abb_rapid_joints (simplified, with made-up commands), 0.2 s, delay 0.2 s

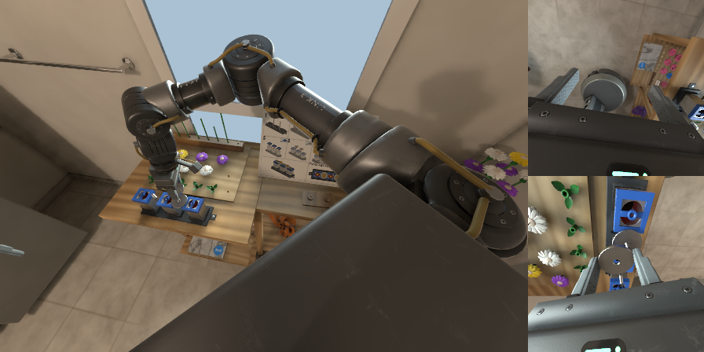R joints 96 1 -104 85 -67 5 111, 535 30 148, 7 16 -99, -89 45 1, 52. L joints 120 55 -129 106 -73 12 -1, 481 440 202, 0 0 -100, 68 -74 0, 110. Torso joints 809. Base. Head -34 54. Camera 111 -40 646, 49 -33 -81, -56 -83 0
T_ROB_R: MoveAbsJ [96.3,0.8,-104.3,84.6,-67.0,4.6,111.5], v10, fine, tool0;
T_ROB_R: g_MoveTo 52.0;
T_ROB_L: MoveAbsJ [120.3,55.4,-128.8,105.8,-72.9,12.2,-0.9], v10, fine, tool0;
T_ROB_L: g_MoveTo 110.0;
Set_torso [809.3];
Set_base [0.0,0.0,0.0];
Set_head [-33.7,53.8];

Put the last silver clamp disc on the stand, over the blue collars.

T_ROB_R: MoveAbsJ [94.0,-14.4,-105.3,57.8,-68.7,7.2,117.8], v600, fine, tool0;
T_ROB_R: g_MoveTo 38.8;
T_ROB_L: MoveAbsJ [120.3,55.3,-128.8,105.9,-72.9,12.2,-0.8], v10, fine, tool0;
